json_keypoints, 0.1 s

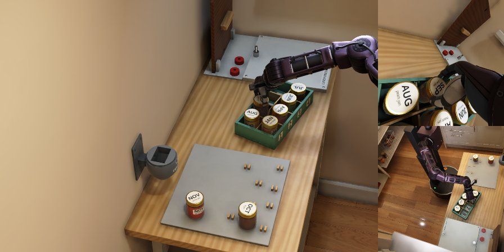R 607 -379 96, 0 0 -100, 65 -76 0, 46, tips 13 10 104, 20 69 105, 5 69 105, -8 36 48, -18 35 43. Base. Camera 37 1151 1417, 37 -66 -66, -89 -45 -4
{"arm": {"points": [607.3, -379.1, 216.2, 586.3, -354.2, 96.1, 628.7, -404.4, 96.3], "thumb": [12.6, 10.4, 104.4], "index": [19.7, 68.8, 105.4], "middle": [5.4, 68.7, 105.3], "ring": [-8.3, 35.7, 47.6], "little": [-18.5, 35.4, 42.8]}, "base": [0.0, 0.0, 0.000]}

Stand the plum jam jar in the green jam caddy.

{"arm": {"points": [606.7, -378.7, 204.2, 590.7, -359.6, 84.1, 623.5, -398.4, 84.3], "thumb": [12.6, 29.4, 101.4], "index": [19.7, 58.8, 104.4], "middle": [5.4, 58.7, 102.3], "ring": [-8.3, 36.7, 46.6], "little": [-18.2, 35.4, 42.7]}, "base": [-0.1, -0.2, 0.000]}
